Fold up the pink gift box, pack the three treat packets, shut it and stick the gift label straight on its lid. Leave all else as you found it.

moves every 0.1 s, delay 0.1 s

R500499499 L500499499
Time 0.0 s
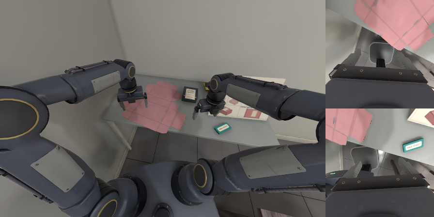C552 R557625334500600500598500518110e574534264 L463618344500600500598500518110e434536275

B503500495
B510501483
B520502467
L499501501 B530503452
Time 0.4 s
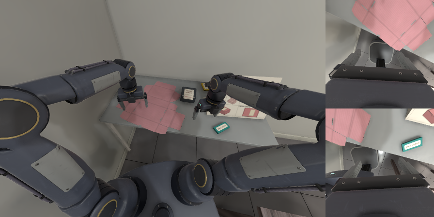C552 R557625334500600500598500518110e574534265 L463617345500600500598500518110e434536274

B537504441
B541504434
B540503433
B539502435
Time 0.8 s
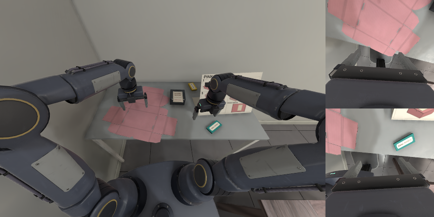C552 R558625334500600500598500518110e575534264 L463618345500600500598500518110e435536272

B534502443
B527503455
B518502470
R499499497 B508501486
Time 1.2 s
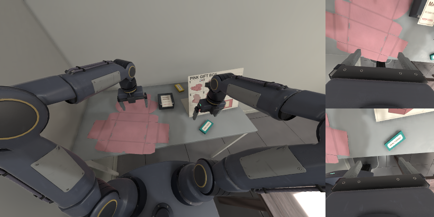C552 R558625333500600500598500518110e574534263 L463618344500600499598500518110e434536273

hold
hold
hold
hold
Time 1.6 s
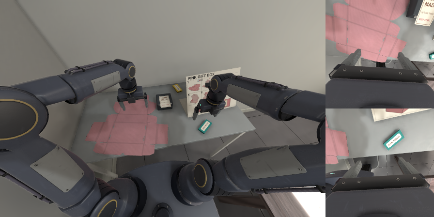C552 R557625334500600500598500518110e574534264 L463617344500600500598500517110e434536275

hold
hold
hold
R500501499 L500501499
R500507499e500508501 L500507499e500508501
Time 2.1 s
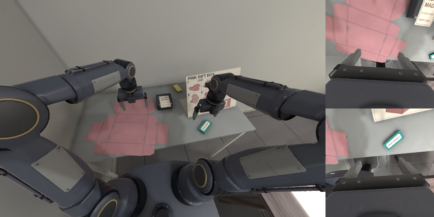C552 R557625334500600500598500518110e574534264 L463618345500600500598500518110e435536275

R500515499e500517500 L499516499e500517500
R499522499e500522501 L499522499e500522500
R499524499e500521502 L500524499e500521501
R500523499e500520502 L500523499e500521501
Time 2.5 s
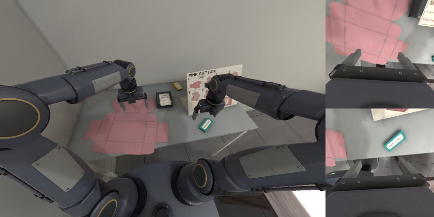C552 R557626334500600500598500518110e574533265 L463619345500600500598500517110e435535276

R500521499e500521501 L500522499e500521501
R500517499e500520499 L500517499e500520499
R499511499e500518497 L499510498e500517498
hold
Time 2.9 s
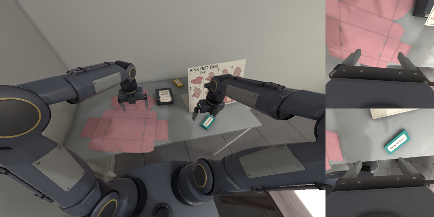C552 R558626334500600500598500518110e574533265 L463619345500600500598500517110e435535276

hold
R500499499
hold
hold
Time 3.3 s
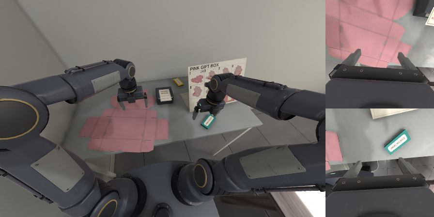C552 R557625334500600500598500518110e574534264 L463618344500600500598500517110e435536275

R479501495500502500460 L480503493500502500460
R457501492500504500460 L460507487500504500460
R447501491500504500460 L450508484500505500460
R449502491500504500460 L452508485500505500500
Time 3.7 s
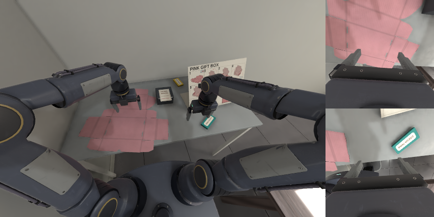C552 R546625332500600500599500514098e574534266 L452620341500600500599500514110e431535272

R451502492500504500460 L453507485500505500460
R450502492500504500460 L453507485500505500460
R450502491500504501460 L453508485500504500460
R451502491501504501460 L454508485500504501460
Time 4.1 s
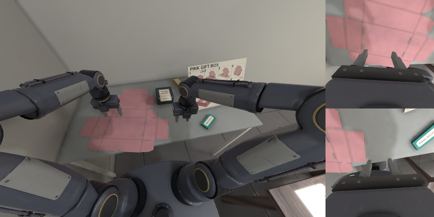C552 R524626329501600500600499508040e573535276 L431623335501600500600499506070e423535264

R450501492501504501467 L453507484500505501460
R451501492500504501500 L453507484500505500460
R451502492500504500500 L453508485500505500460
R450502491500504500500 L456507486501504501465
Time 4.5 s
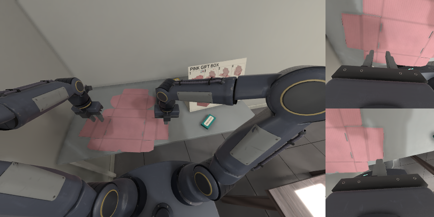C552 R502627325500600500600500502000e565535288 L411627329501600500600499499027e419535258

R451502491500504501500 L473504491
R457502492500504501500 L492500496500501500500
R474501496
R491500498
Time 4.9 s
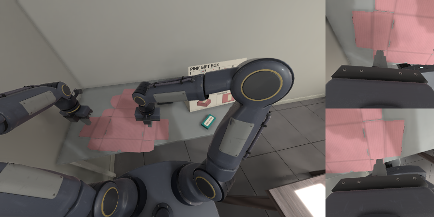C552 R482628322501600500600499496000e551537299 L401628326501600500600500496000e418535257

R499499499
hold
hold
hold
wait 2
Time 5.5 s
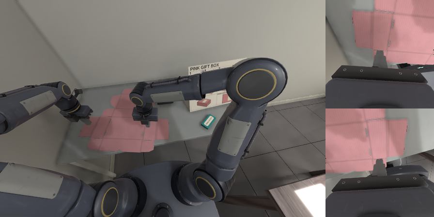C552 R481628322500600500600500496000e549538300 L401628326500600500600500496000e417535257

R502499498 L501499499
hold
hold
hold
R501517500 L501516499
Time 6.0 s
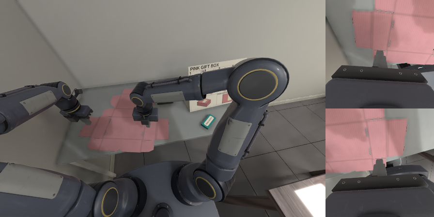C552 R482628322500600500600500496000e550538299 L401628326500600500600500496000e417535257

R501535500 L501534499
R501542500500501500500 L501542499
R501540499 L501539499
R501535498e486511517 L501534499
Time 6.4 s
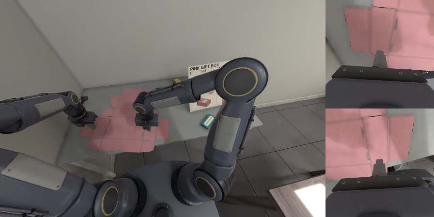C552 R482643322500600500600500495000e545540304 L402643326500600500600500496000e417537263

R500529499 L501529499
R500521500 L501521499
R501514499 L501514499
R501507499 L501506499
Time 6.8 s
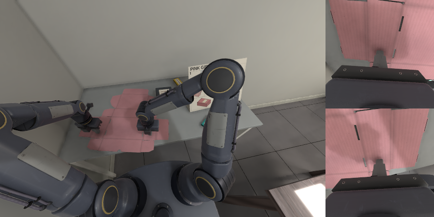C552 R482654322500600500600500495000e540544310 L402654325500600500600500496000e415540271

L501502499
hold
hold
R509503505500494500500 L509503490500494500500
R517503512500489500500 L518503481500489500500
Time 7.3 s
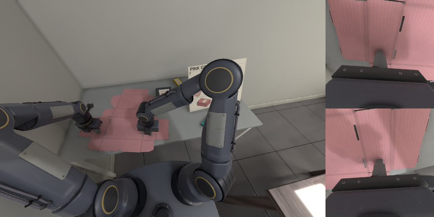C552 R481655322500600500600500495000e539544311 L401655326500600500600500496000e415540272

R522503516500487500500 L524503476499487500500
R521503516500487499500 L523503477499487500500
R515503512500490499500 L518503482499490499500
R511501506500494500500 L511500485499494499500
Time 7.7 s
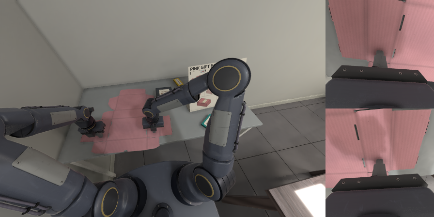C552 R488655328500600500599500513000e546545312 L409655318499600501599501513000e418537267

R515488494 L501488480
R523474481 L492474472
R528470471 L486469462
R530477469 L485476460
